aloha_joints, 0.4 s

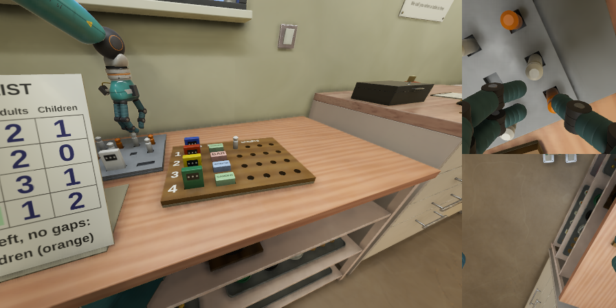R joints 127 72 -64 102 132 -116 -19, 318 -192 1294, 0 0 -100, 0 100 0, 126, tips 0 -75 146, 12 74 147, -12 74 147. L joints 43 108 -73 84 -63 56 16, 291 659 871, 1 0 -100, 82 57 1, 21, tips 0 20 146, 12 -19 147, -12 -18 147. Torso joints 481. Base. Head 46 30. Camera 171 65 1060, 60 62 -51, 72 -70 0
[0.747, 1.887, -1.267, 1.459, -1.103, 0.973, 0.271, 0.17, 0.000, 0.020, 0.146, 0.012, -0.019, 0.147, -0.012, -0.018, 0.147, 2.214, 1.257, -1.112, 1.781, 2.300, -2.021, -0.324, 1.00, 0.000, -0.075, 0.146, 0.012, 0.074, 0.147, -0.012, 0.074, 0.147, 0.481, 0.000, 0.000, 0.000, 0.800, 0.532]

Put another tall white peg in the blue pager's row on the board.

[0.721, 1.897, -1.284, 1.421, -1.057, 0.961, 0.190, 0.17, 0.000, 0.019, 0.146, 0.012, -0.019, 0.147, -0.012, -0.018, 0.147, 2.215, 1.257, -1.112, 1.781, 2.300, -2.022, -0.323, 1.00, 0.000, -0.075, 0.146, 0.012, 0.074, 0.147, -0.012, 0.074, 0.147, 0.481, 0.000, 0.000, 0.000, 0.800, 0.532]
